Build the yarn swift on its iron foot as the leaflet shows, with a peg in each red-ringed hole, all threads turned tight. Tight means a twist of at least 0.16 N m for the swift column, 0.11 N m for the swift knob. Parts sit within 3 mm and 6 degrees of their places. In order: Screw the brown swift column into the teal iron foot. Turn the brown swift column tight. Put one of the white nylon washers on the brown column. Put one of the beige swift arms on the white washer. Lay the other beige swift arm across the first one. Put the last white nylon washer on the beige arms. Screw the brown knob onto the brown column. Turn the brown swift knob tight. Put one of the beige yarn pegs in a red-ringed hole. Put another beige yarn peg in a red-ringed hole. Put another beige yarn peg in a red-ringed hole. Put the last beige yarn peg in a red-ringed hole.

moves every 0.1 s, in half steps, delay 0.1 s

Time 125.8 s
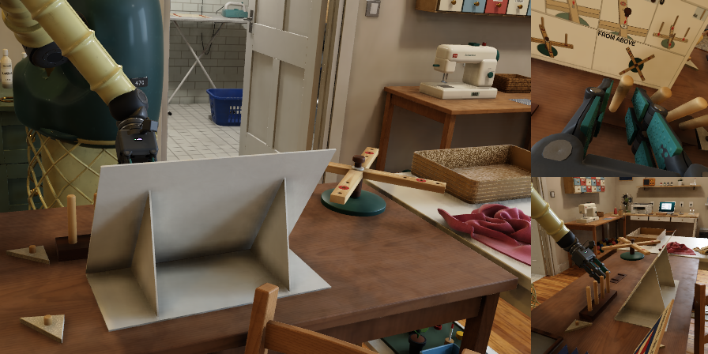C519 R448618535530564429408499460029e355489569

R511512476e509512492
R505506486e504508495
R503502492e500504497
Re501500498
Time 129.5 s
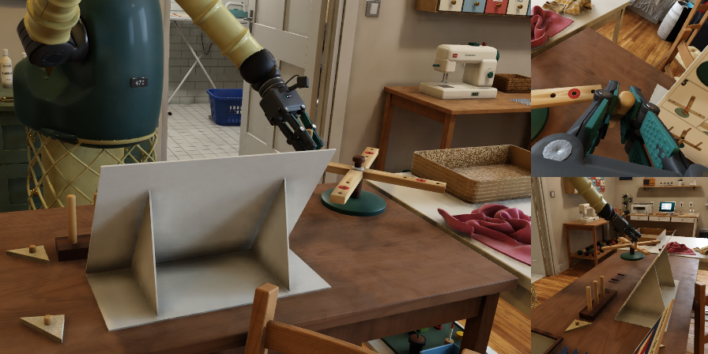C519 R534593567556564447432499427014e410478595

R594496542501476498500e553520523
R594498542500476500500
R594500542498476499500
R592502541498478499500
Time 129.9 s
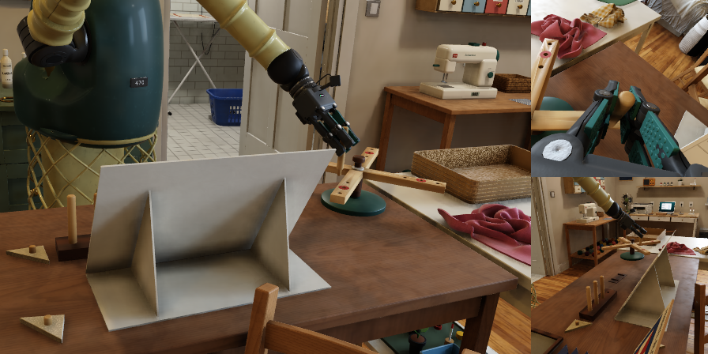C519 R558593578565564459447499415014e425484603

R591504540500478500500
R591504540501478498500
R585504538501478498500e556530536
R571504529498482499500e549526535
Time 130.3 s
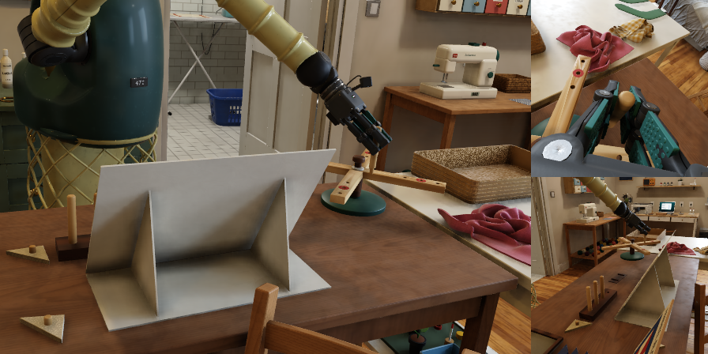C519 R576594586570564469460499408014e435489608

R548502519498488499500e533522520
R529502512500492497500e517516508
R512500501e506508502
R503500500e501504498
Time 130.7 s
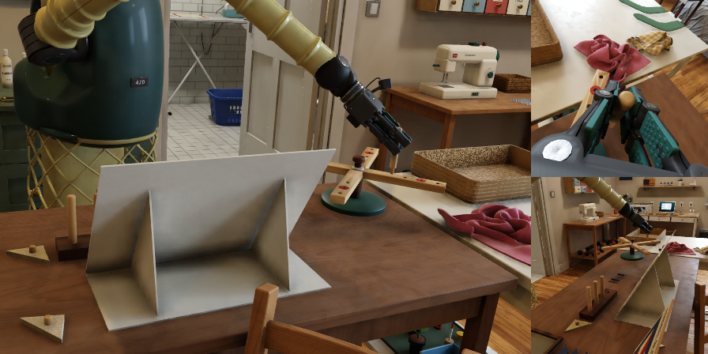C519 R588595592574564476470499405014e443494614

R500498500
hold
hold
R504500501
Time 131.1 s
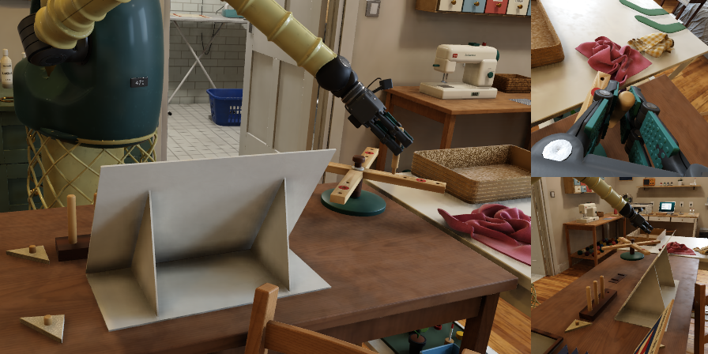C519 R588595592574563477470500405014e443495614

R512502504500500503500
R524502508
R535500510500500500500
R543500510
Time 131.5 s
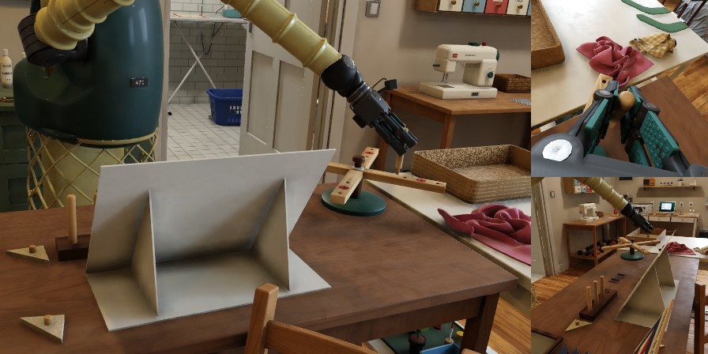C519 R593595593573564477470499405014e446499614

R549502512
R549502512
R546502513
R535502510
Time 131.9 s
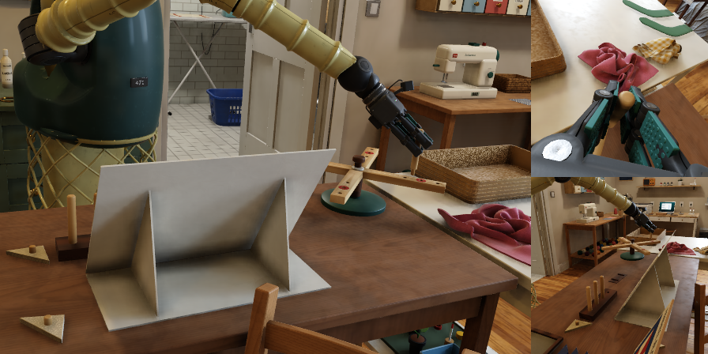C519 R604596596573564477470499405014e452509613

R525504507
R515506504
R506508502
R500510500
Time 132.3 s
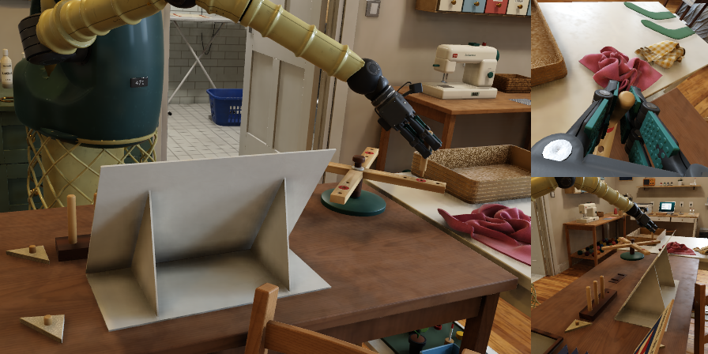C519 R607597597573564477470499405014e454513614

R500510500
R499514502
R499516502
R500516500
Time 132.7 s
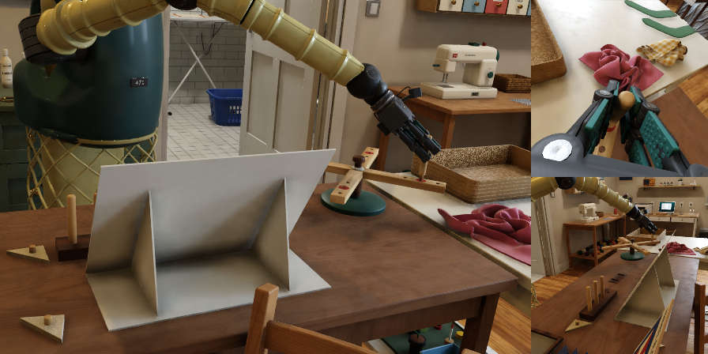C519 R607600597573564477470499404014e455514614

R498516499
R498512499
R500508500
hold
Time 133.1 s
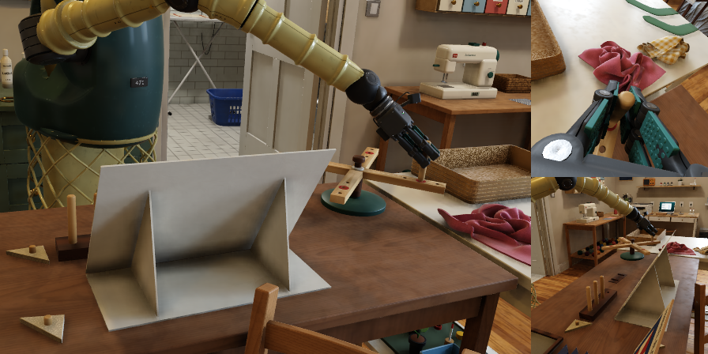C519 R607603597573564477470499405014e456516615

hold
hold
R499500502500500500519
hold
hold
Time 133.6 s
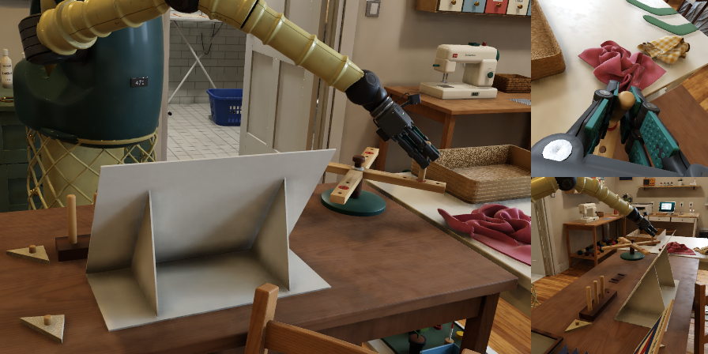C519 R607603597573564477470499405018e456516615

R500498500
hold
hold
hold
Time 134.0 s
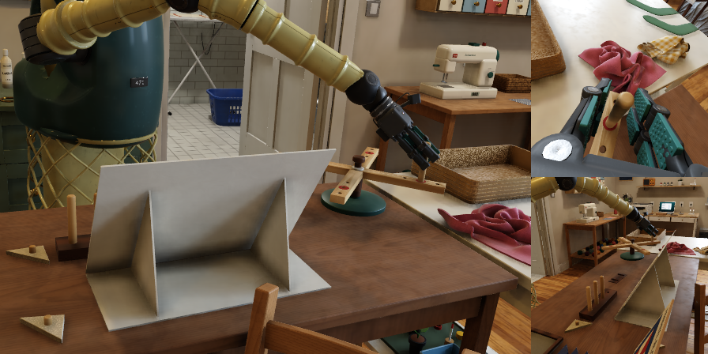C519 R607603597573564477470499405034e456516615

hold
hold
R493496502
R484490505
R471480511
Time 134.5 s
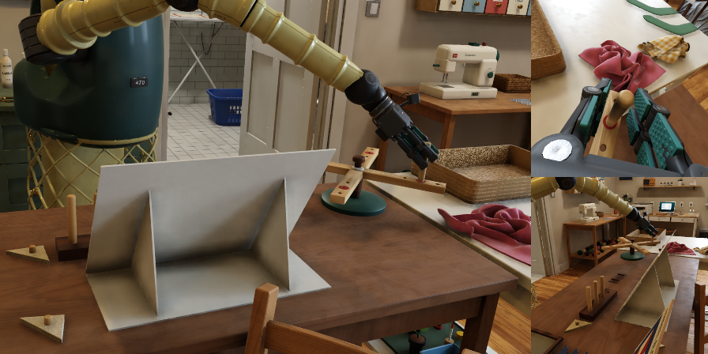C519 R606602597573564477470499405034e455513615

R459474514e480436520
R444472510
R434474504e459430504
R425484493500502500500e446448471
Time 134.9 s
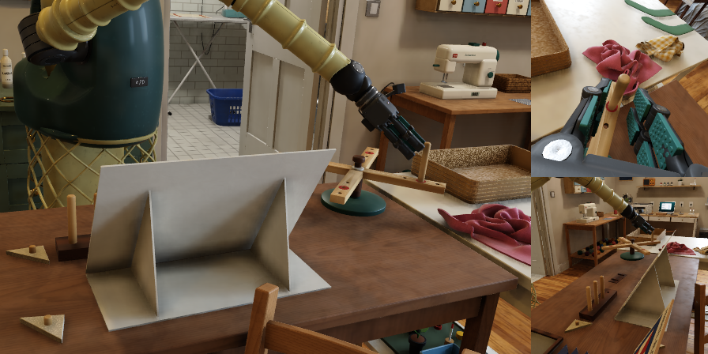C519 R594596599574563477470499405034e448498619

R417496476e438460450
R411506464502504501500e433474436
R407510461502506501500
R405512460500508500500
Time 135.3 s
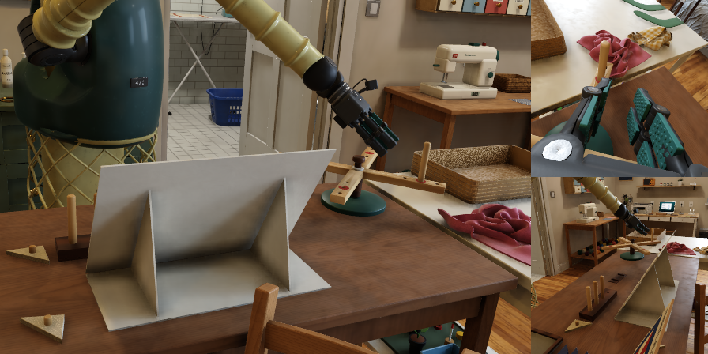C519 R575597592573563474467499406034e433492604

R405512460500508500500
R404514461500510503500
R404512461500514503500e433488453
R404512461500516500500e433492456
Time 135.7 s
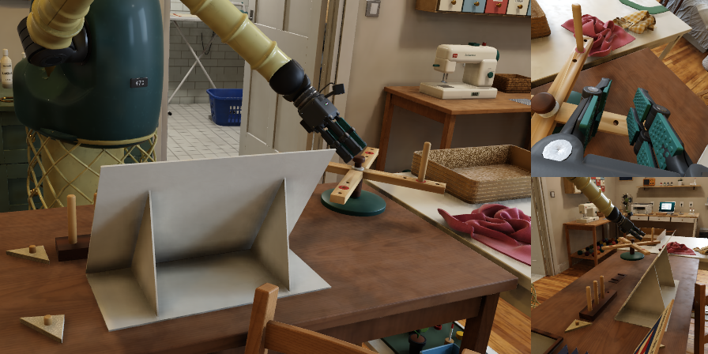C519 R556599585571563469461499408034e421491593

R403514463500518500500e433494459
R403514463500520503500
R403512465500522503500
R402512467500524500500
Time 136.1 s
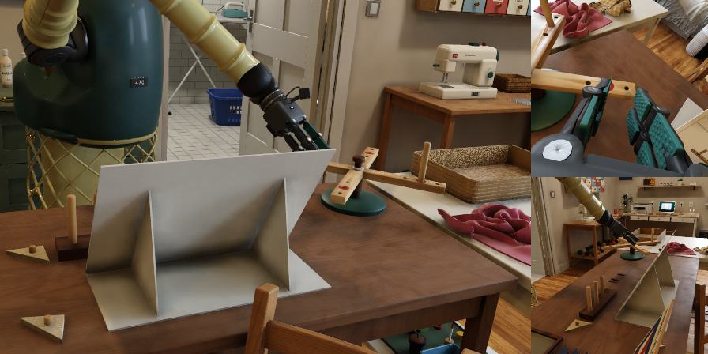C519 R532602576565564459447499415034e402489581

R402514467500526500500
R400514466500528503500e451492485
R402512467499528502500e453490489
R400510469499528502500e450492487
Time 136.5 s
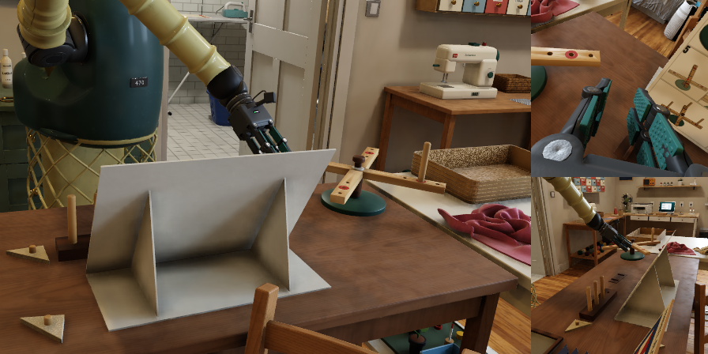C519 R510604568556563447431500427034e390488576

R399512467500526503500e448496485
R398514465500526500500e447498484
R401514464500524500500
R401512464499522502500
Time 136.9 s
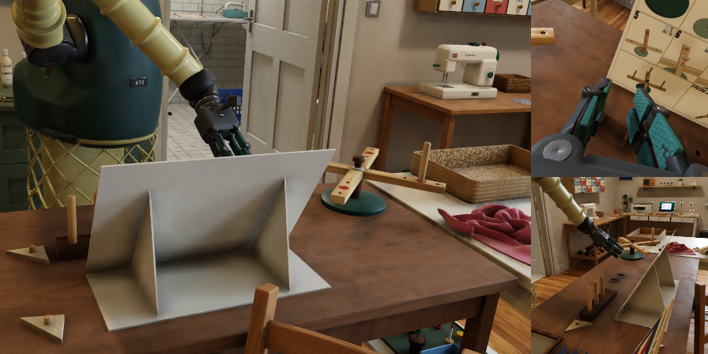C519 R488607561546563438419500441034e377488572

R401512464499520502500
R401512461500518503500
R404512461500516503500e429504488
R402512460499514502500e425508490
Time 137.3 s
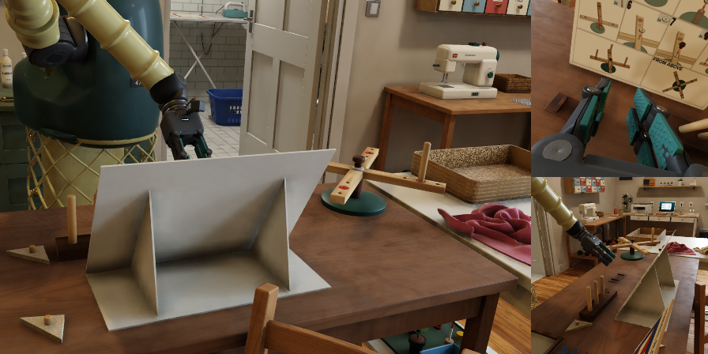C519 R466610553537564432412500452034e361489569

R403512458499512502500e417512489
R403512458500510500500e409516490
R406512458500508500500
R415510462499506502500
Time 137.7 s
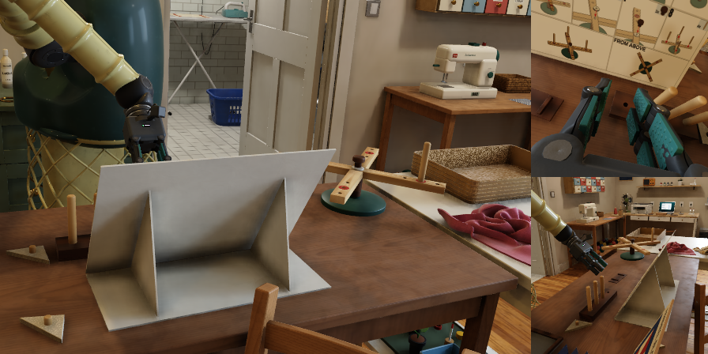C519 R445612544532564430409500458034e340493566

R429508468
R451506478
R471504488500502500500
R486502495
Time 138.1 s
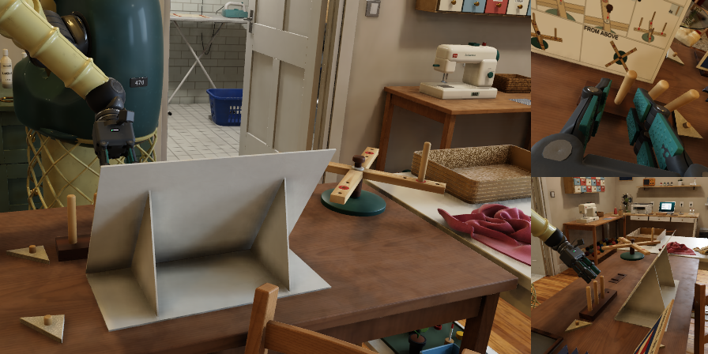C519 R433614538531563429409500459034e326496566

hold
hold
hold
R504502495500500500495
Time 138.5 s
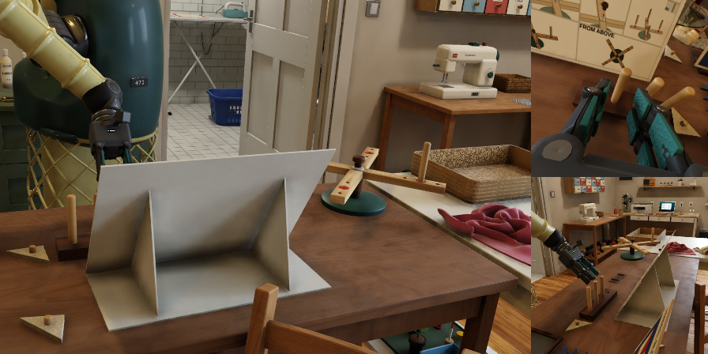C519 R433614538531564429408500460034e326496566

R506506489
R509512479
R513516470500500503500
R518518463
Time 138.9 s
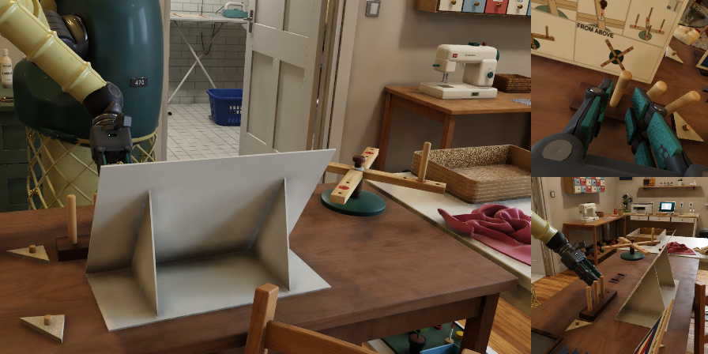C519 R434616533530564429408499460029e329498565

R518520463
R514518468e522510491
R510512475
R505506486
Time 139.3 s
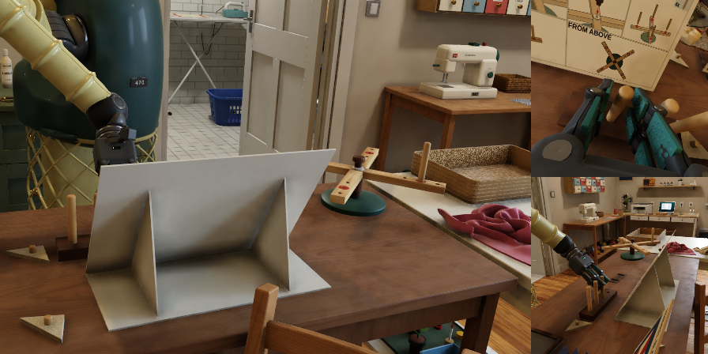C519 R438620526530564429408499460029e334500563

R505502494
hold
hold
R499500502500500500471
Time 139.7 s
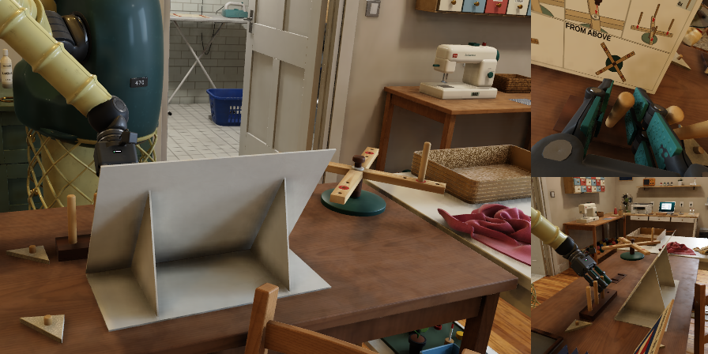C519 R438621525530564429408499460029e334500563

hold
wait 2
R502498501
hold
hold
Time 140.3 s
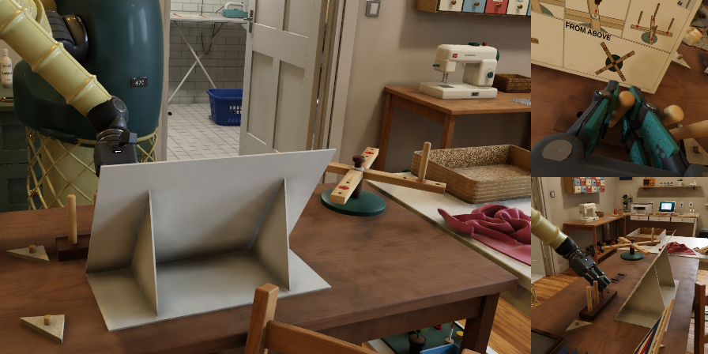C519 R438621525530564429408499460015e334500563

hold
R500492500
R500482500
R500468503
R506456505
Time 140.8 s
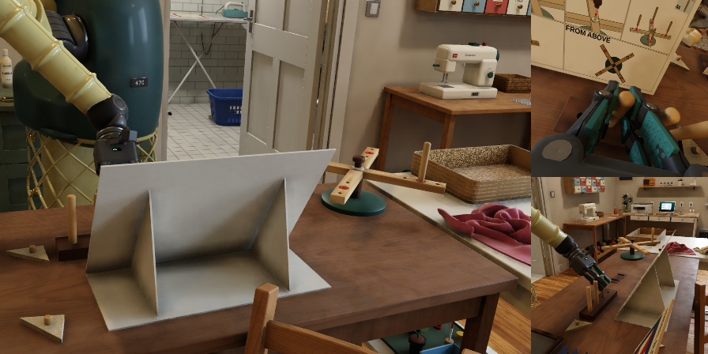C519 R438619525530564429409499460015e333499564

R520452510500498500500
R538454517500494500500
R560466526500488500500e539470512
R578476533500484500500e557476508
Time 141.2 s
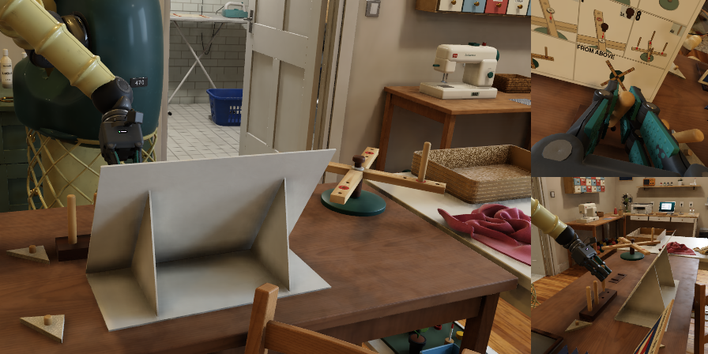C519 R444608528533564430410499457015e336491568

R590482537500482500500e565482504
R595484541498480499500e565488504
R595486541501480498500e566490506
R595486540501480498500e565490507
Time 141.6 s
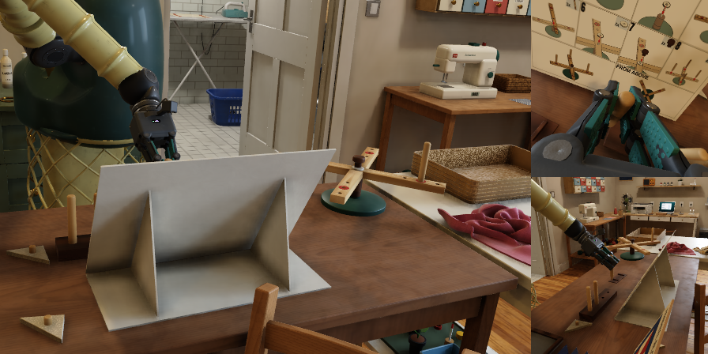C519 R464605536542564435417499445015e352487569

R594486542500478500500
R594486542500478500500
R593486539501480498500
R595486540501480498500
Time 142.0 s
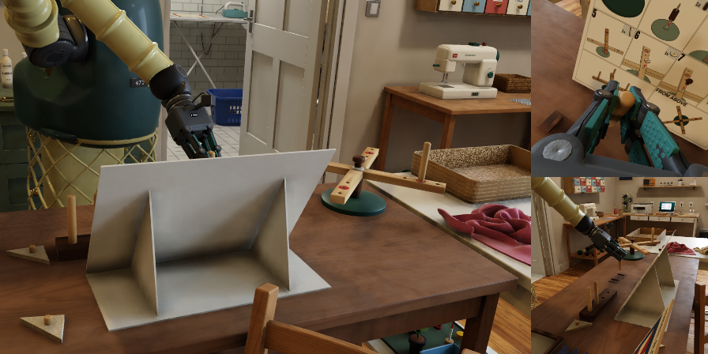C519 R485602545551564443426499433015e367486572

R595484540498480499500e567492518
R594484542498480499500
R594484542500480500500
R593486539501480498500
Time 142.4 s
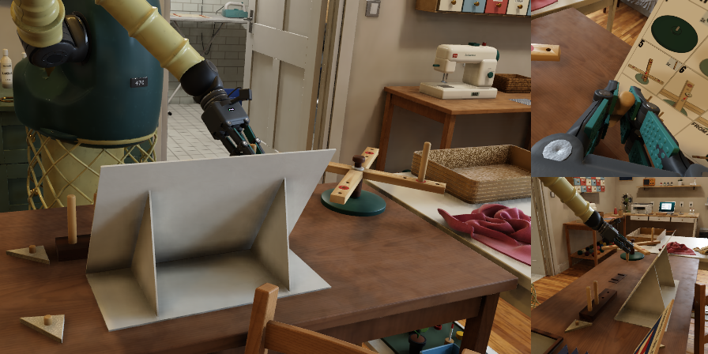C519 R506599554559564451437499423015e382484577

R595486540501480498500
R592486538500482500500e566496528
R583486536498482499500e561496529
R571488532498484499500e550500523
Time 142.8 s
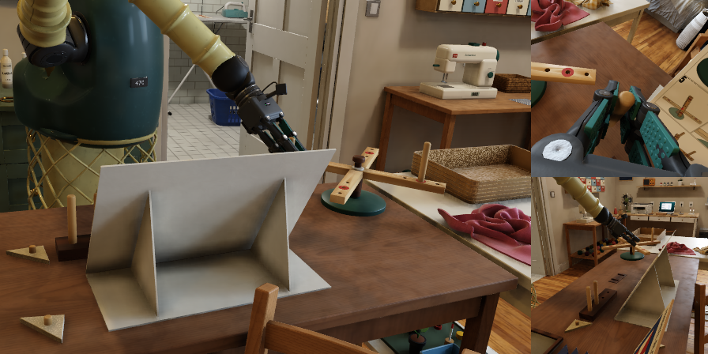C519 R527596563565564460448499414015e397483583

R550490521501490498500
R530494510501494498500
R514498505
hold
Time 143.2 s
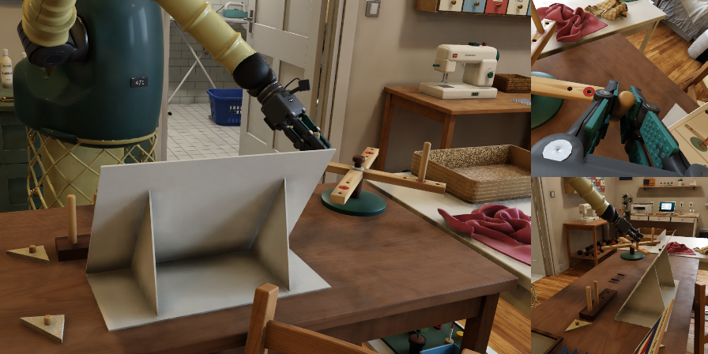C519 R537595567568564465455500411015e402484586

R498498499
hold
hold
hold
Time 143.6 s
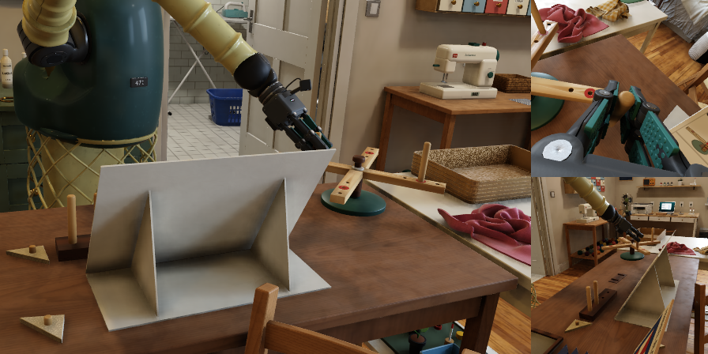C519 R537595567568564465455500411015e402484585

R506500502
R513500503
R525500507
R534500511
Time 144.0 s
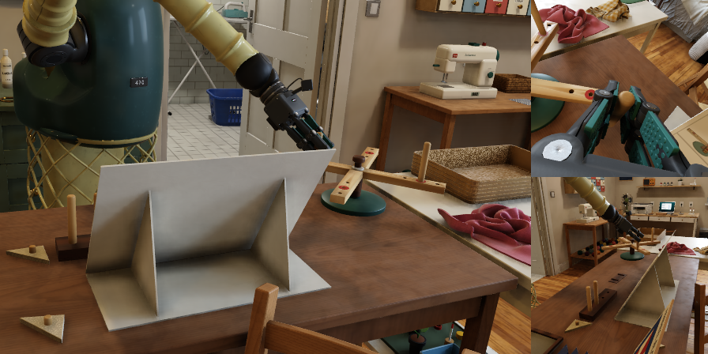C519 R539595568568564465454500411015e405484587

R543502516
R549502515
R549502515
R545502514
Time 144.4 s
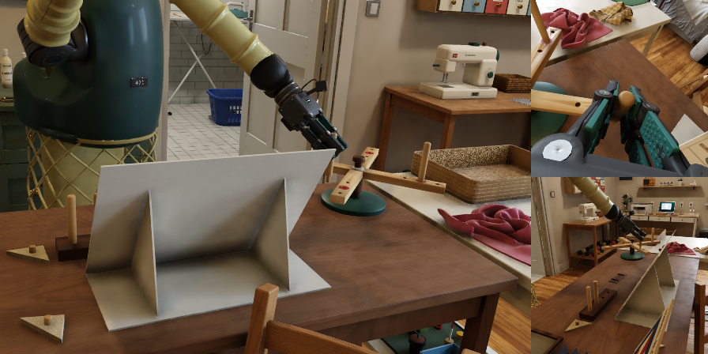C519 R548595571568564465454500411015e414485592

R535502510e536502525
R525504507e527502521
R514506505e514506505
R504508501e505510496
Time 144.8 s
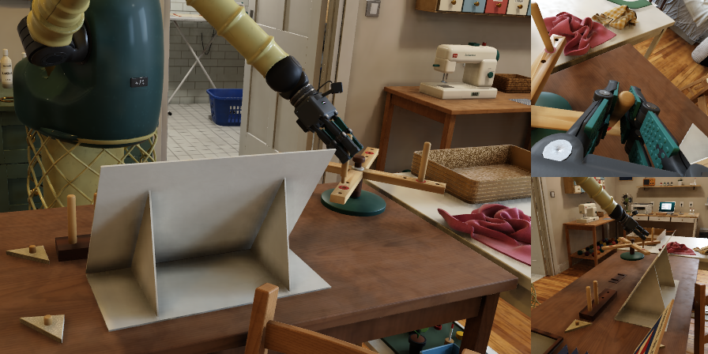C519 R556596573568564465454499411015e420486596

R500510500e500510493
R499512502e502512491
R500514500e502512491
R500516500e503514490
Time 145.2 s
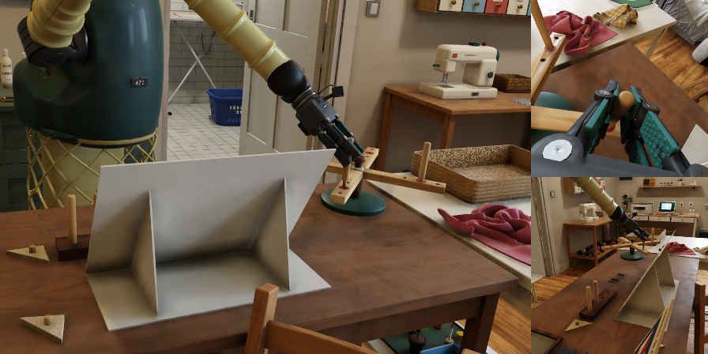C519 R556599573568564465454499411015e421489594

R500516500e503514490
R500516500e502512491
R500514503e502512491
R500508503e501508496
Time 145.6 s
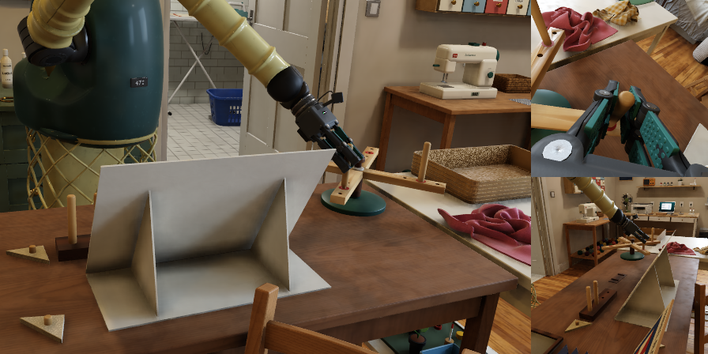C519 R556602573568564465454500411015e421491593

Re501502498
hold
hold
hold
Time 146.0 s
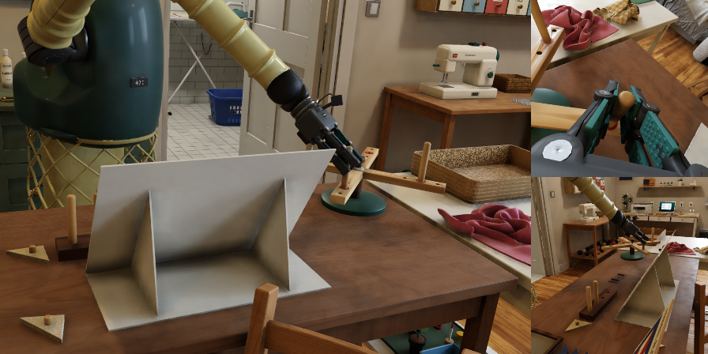C519 R556603573568564465454499411015e421492592

R500500500499498502519
hold
R500498500500500500500
R500500500
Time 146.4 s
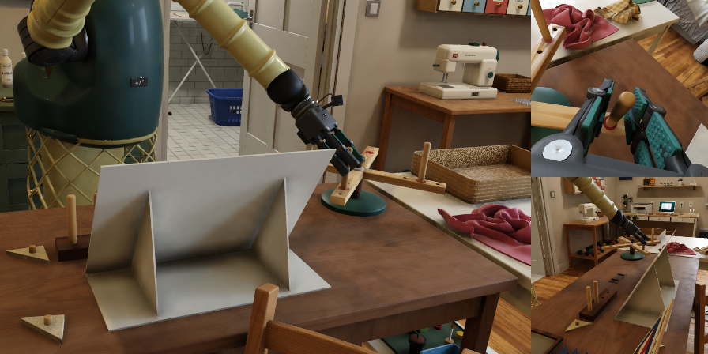C519 R556603573568564465455499411034e422491593

hold
hold
hold
hold
R495496504
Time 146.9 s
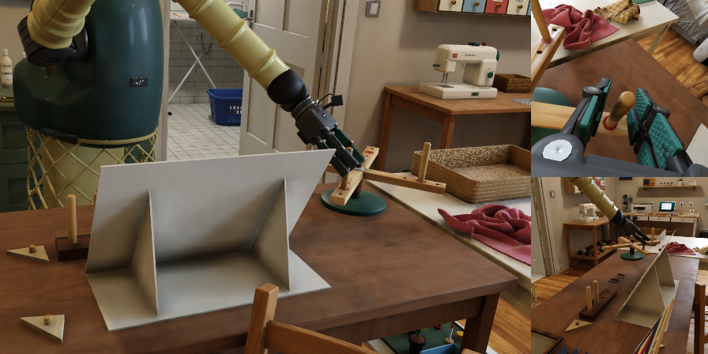C519 R556603573568564465455499411034e422492593

R485490509
R472480514
R460474519
R447472517500502500500
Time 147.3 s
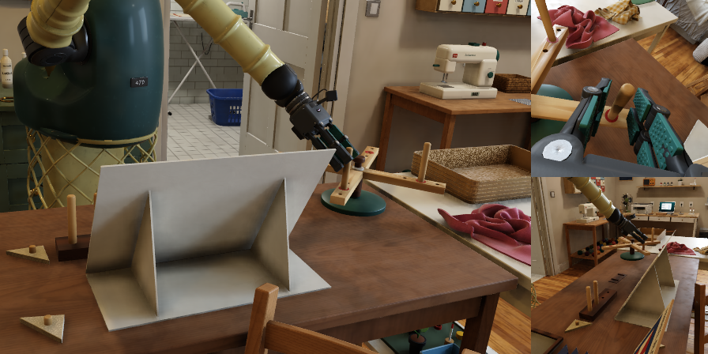C519 R550599576568564465455499411034e416487591

R436476511502504501500
R424488494502508501500
R417500479500512500500
R408508465500514500500
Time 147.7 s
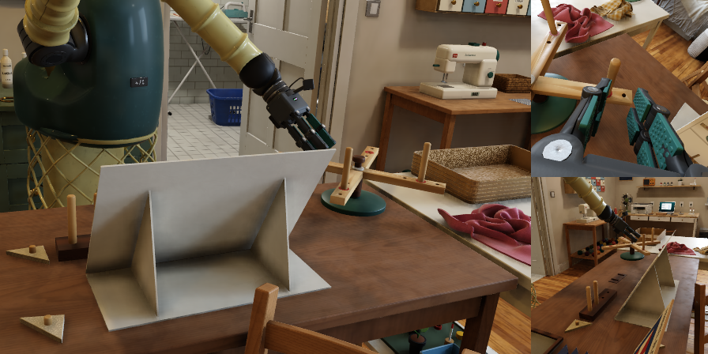C519 R534596575566564461450499413034e403483586

R405514457500516500500e432498467
R403516458500516500500e434500472
R401518461500516500500
R400516463500518503500
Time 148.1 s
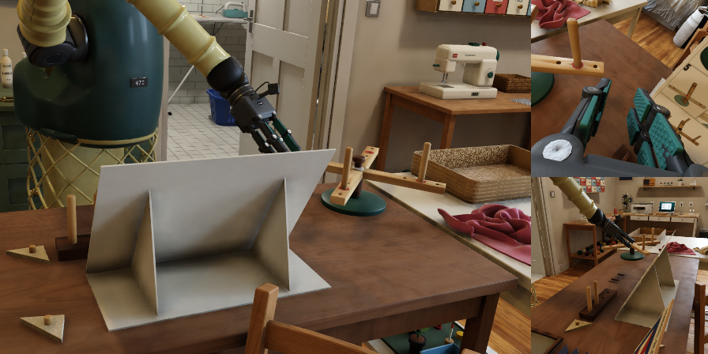C519 R515599567562564455441500419034e391483581

R398518462500518503500
R397518466500518500500
R396518468500516500500e429506481
R398516469499516502500e430502486
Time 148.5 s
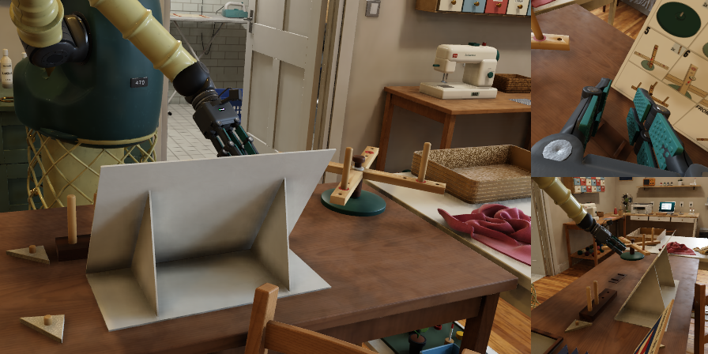C519 R490603558556564447431500428034e370485573

R398516472499518502500e428506485
R399516470500518500500e425510485
R399516467500516500500
R397518466500518503500
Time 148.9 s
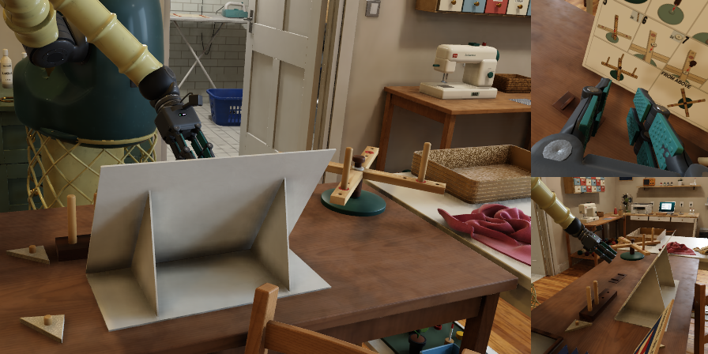C519 R467606552549564440422500437034e352488569

R398516465500518503500
R398516465499518502500
R400516463500518500500e419518501
R402516457500518500500e419518503
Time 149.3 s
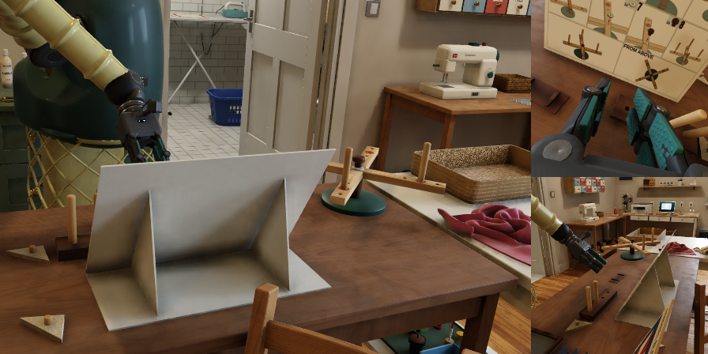C519 R444610544540564435415500447034e333492568

R405516457499516502500e419520503
R412514460499516502500
R426512465499514502500
R448508475499510502500
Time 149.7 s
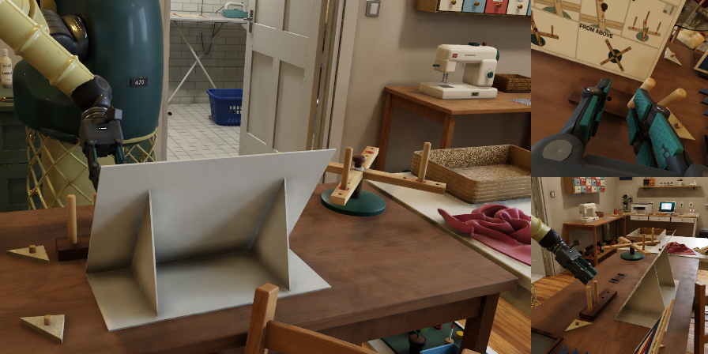C519 R425613535533564430410500457034e316497569

R471504485499506502500
R486502495
hold
R500498500500502500500
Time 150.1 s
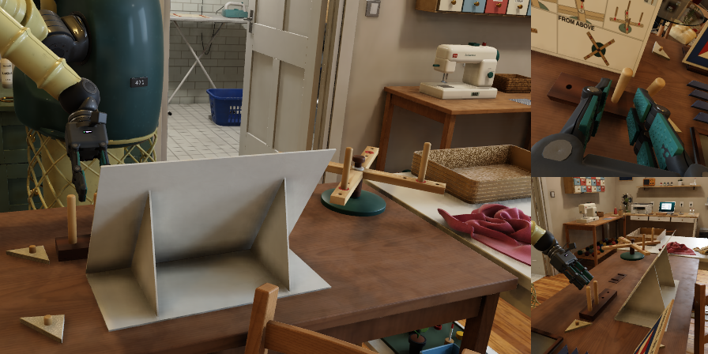C519 R421614533531564429409499459034e312498569

hold
R501500498500500500495
R504502495
R505506491
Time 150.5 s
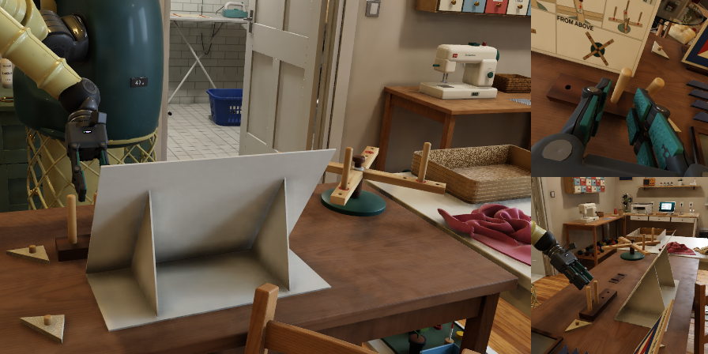C519 R421614533531564429409499460030e312498569

R509510479
R514516468
R518520463
R517520462
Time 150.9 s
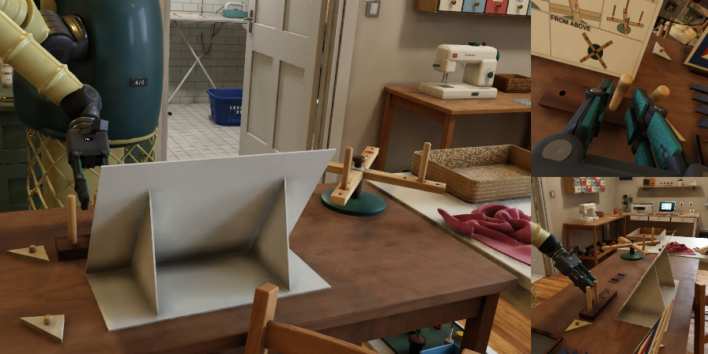C519 R424618526531564429409499460029e316501567

R513516470
R511512479500500500500
R508506486
R503504492
